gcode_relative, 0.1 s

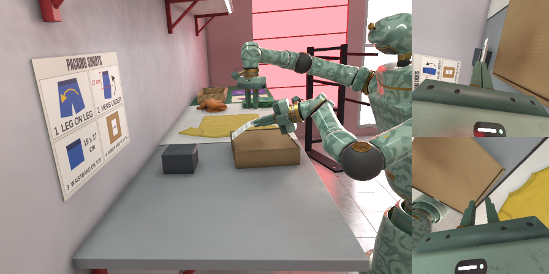R 643 -182 173, 1 1 -100, 81 -58 0, 23. L 633 28 155, 91 -30 -28, -30 -2 -95, 0. Base. Camera 690 1085 435, 12 -95 -29, -99 -10 -7

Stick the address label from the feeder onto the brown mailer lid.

T1 G91 G1 X0.7 Y1.9 Z-0.6 A-0.2 B0.0 C-3.5 S22.5
T2 G91 G1 X-7.5 Y-7.6 Z-1.3 A-0.1 B0.2 C0.4 S3.6
